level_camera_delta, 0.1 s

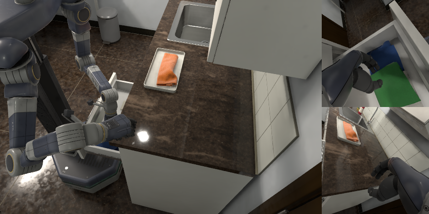R -107 685 419, 19 97 18, 71 -26 65, 30, tips 15 25 124, 24 69 125, 6 69 125, -10 40 66, -21 39 59. L -242 1065 669, 1 96 27, 6 -27 96, 25, tips 15 -27 125, 23 -67 126, 6 -67 125, -10 -41 66, -22 -39 59. Base. Camera 1761, 3 79 62, 100 -3 0

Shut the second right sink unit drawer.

R500500500500500500501t500500500i500500500m500500500l500500499 L500481505495498500501t500500500i500500500m500500500r500500500l500500500 B500500500
